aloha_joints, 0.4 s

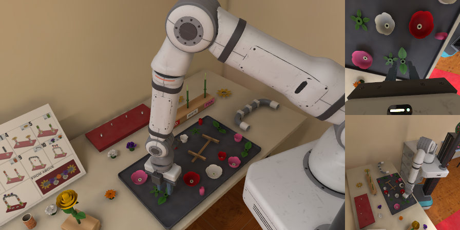R joints -52 57 112 0 10 101, 347 366 771, 0 1 -100, -76 -65 -1, 28. Torso joints 596. Base. Camera -202 500 1553, 73 -24 -63, -36 -93 -6
[-0.905, 0.999, 1.956, 0.005, 0.178, 1.768, 0.26, 0.596, 0.000, 0.000, 0.000]

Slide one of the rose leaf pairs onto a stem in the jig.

[-0.908, 1.056, 1.927, 0.005, 0.149, 1.770, 0.23, 0.596, 0.000, 0.000, 0.000]
